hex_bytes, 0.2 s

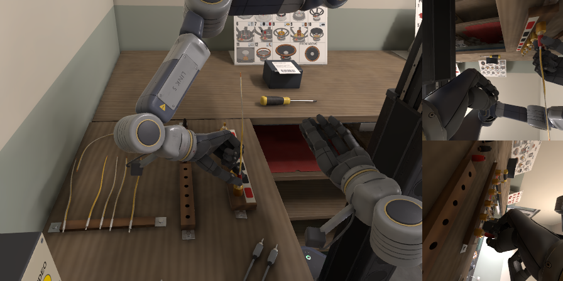R 69 428 507, 75 62 -24, 30 0 95, 1, tips 14 35 125, 16 59 126, 7 43 74, -10 40 66, -21 39 60. L 187 297 496, -46 -46 76, -39 -66 -64, 0, tips 15 -41 123, 22 -51 126, 4 -50 125, -12 -51 122, -27 -53 109. Base. Camera 493, 2 56 83, 100 -3 0

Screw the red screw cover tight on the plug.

801812814B77807AC9FFF7FF8107F68028047F88008008008008008007FE8007F28008027FC800800800FFF800800800800800800800800800800800800800800800800800800
